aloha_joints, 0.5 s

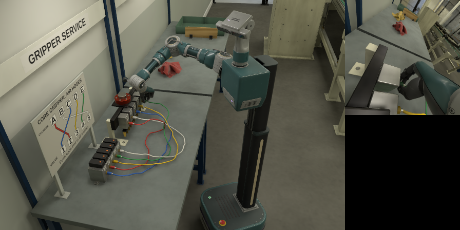R joints 99 58 -121 90 -98 101 -9, 468 -414 116, 8 -8 -99, -73 -69 0, 7, tips 13 37 124, 25 58 127, 7 60 125, -10 43 56, -22 42 51. Torso joints 765. Base. Camera 725 1213 1164, -21 -79 -58, -96 28 -4
[1.728, 1.008, -2.117, 1.577, -1.714, 1.771, -0.164, 0.08, 0.013, 0.037, 0.124, 0.025, 0.058, 0.127, 0.007, 0.060, 0.125, -0.010, 0.043, 0.056, -0.022, 0.042, 0.051, 0.765, 0.000, 0.000, 0.000]

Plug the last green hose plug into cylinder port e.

[1.724, 0.989, -2.109, 1.541, -1.730, 1.753, -0.164, 0.00, 0.018, 0.063, 0.112, 0.021, 0.040, 0.119, 0.006, 0.047, 0.119, -0.010, 0.043, 0.056, -0.022, 0.042, 0.051, 0.765, 0.000, 0.000, 0.000]
